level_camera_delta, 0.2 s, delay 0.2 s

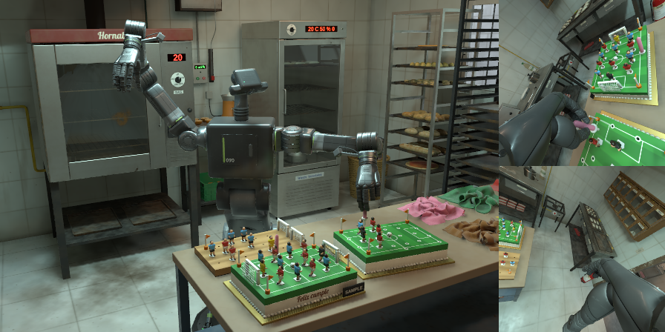R -416 165 1683, 0 100 0, -12 0 -99, 96, tips 15 -12 123, 21 106 124, 4 106 125, -13 107 122, -28 104 102. L 375 546 1462, 12 99 -4, 32 0 95, 3, tips 15 -36 124, 24 -55 125, 6 -54 125, -10 -42 56, -22 -42 51. Base. Camera 756, 0 26 96, 100 1 0

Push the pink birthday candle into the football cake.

R501500500 L618528480500500499497t501493498i499504498m500503499r500500500l500500500 B500500500
